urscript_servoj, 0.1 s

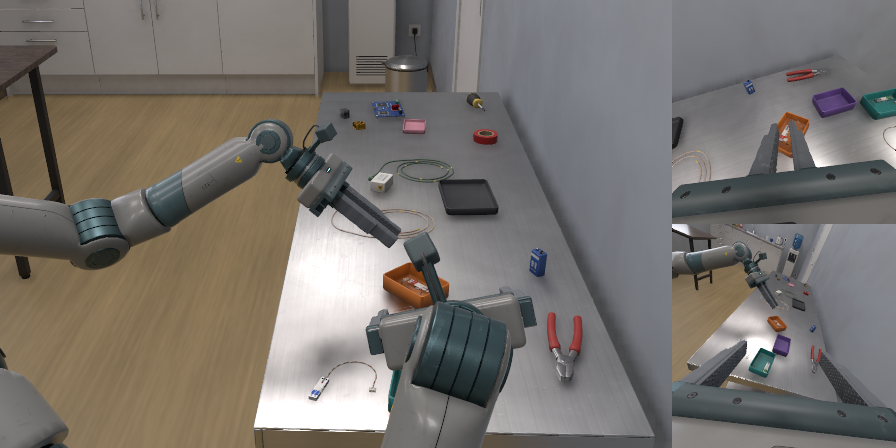R joints 18 51 25 120 -89 83 -29, 563 -404 1090, 67 60 -43, 72 -66 21, 128. L joints 58 6 -33 72 -124 69 -22, 829 -63 957, 43 -68 -60, -84 -54 0, 19. Torso joints 660. Camera -13 -864 1576, 59 66 -46, 74 -67 -1
servoj([0.3111, 0.8979, 0.4390, 2.0899, -1.5487, 1.4442, -0.5012]) # right
rq_move(0) # right
servoj([1.0155, 0.1104, -0.5808, 1.2631, -2.1620, 1.2065, -0.3876]) # left
rq_move(218) # left
set_torso([0.660])

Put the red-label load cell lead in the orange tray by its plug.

servoj([1.0050, 0.1925, -0.5546, 1.4111, -2.1195, 1.2937, -0.3266]) # left
